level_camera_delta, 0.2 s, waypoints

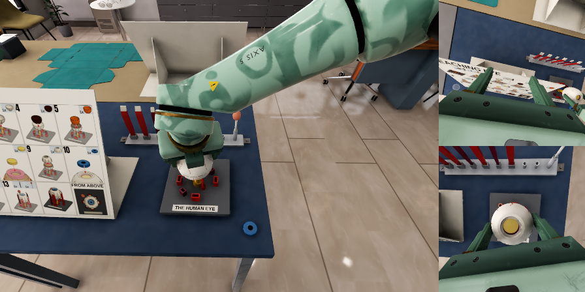R -57 364 296, -6 93 36, 97 -2 23, 82. L -424 148 354, 0 91 42, 100 2 -3, 77. Base. Camera 487, 0 74 67, 100 0 0

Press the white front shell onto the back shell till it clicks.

R500511499499500500490 L500501501 B500500500
